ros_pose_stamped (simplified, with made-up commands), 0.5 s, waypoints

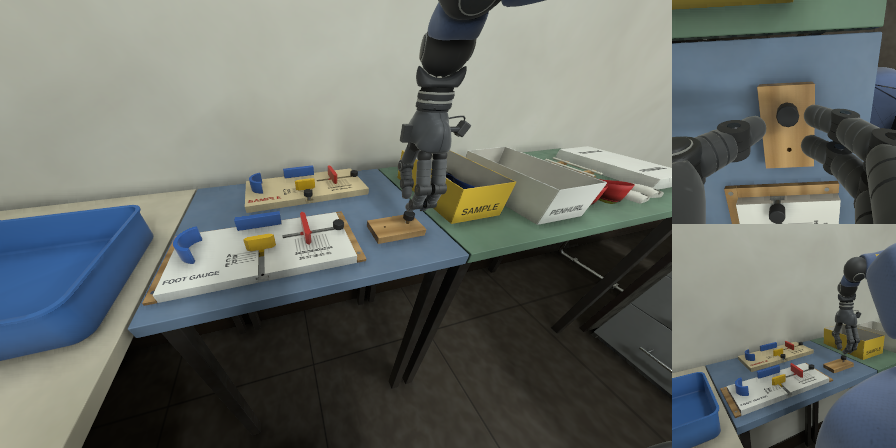R 561 -234 88, -1 1 -100, -100 -3 1, 33, tips 0 -28 176, 15 27 178, -15 28 178. Base. Camera 140 -15 335, 80 -9 -59, -11 -99 0
pose: {position: {x: 0.5613, y: -0.2342, z: 0.0876}, orientation: {x: -0.719, y: 0.695, z: 0.005, w: 0.001}}
gripper: {position: 0.0328}
thumb: {thumb_x: 0.0000, thumb_y: -0.0279, thumb_z: 0.1763}
index: {index_x: 0.0152, index_y: 0.0272, index_z: 0.1780}
middle: {middle_x: -0.0152, middle_y: 0.0275, middle_z: 0.1777}
base: {forward: 0.0000, left: 0.0000, turn_left: 0.000}

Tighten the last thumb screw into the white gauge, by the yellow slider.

pose: {position: {x: 0.5615, y: -0.2354, z: 0.0852}, orientation: {x: -0.723, y: 0.691, z: 0.002, w: -0.002}}
gripper: {position: 0.0333}
thumb: {thumb_x: 0.0000, thumb_y: -0.0277, thumb_z: 0.1762}
index: {index_x: 0.0152, index_y: 0.0273, index_z: 0.1779}
middle: {middle_x: -0.0152, middle_y: 0.0276, middle_z: 0.1776}
